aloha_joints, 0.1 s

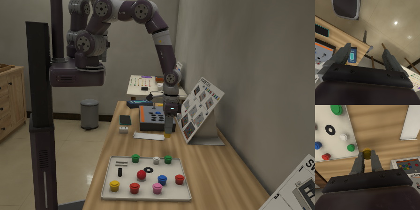R joints 41 29 48 81 -1 21 -20, 339 -438 981, 0 -1 -100, 34 94 -1, 23. L joints 46 5 9 136 0 30 -46, 235 371 1169, 0 0 -100, 0 100 0, 94. Torso joints 881. Base. Camera -138 -1321 1380, 41 87 -28, 91 -41 7
[0.809, 0.081, 0.162, 2.367, -0.005, 0.531, -0.805, 1.00, 0.724, 0.509, 0.846, 1.408, -0.025, 0.375, -0.356, 0.24, 0.881, 0.000, 0.000, 0.000]

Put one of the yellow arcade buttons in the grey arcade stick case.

[0.811, 0.082, 0.162, 2.366, -0.003, 0.532, -0.808, 1.00, 0.578, 0.472, 0.872, 1.459, 0.001, 0.338, -0.236, 0.00, 0.881, 0.000, 0.000, 0.000]
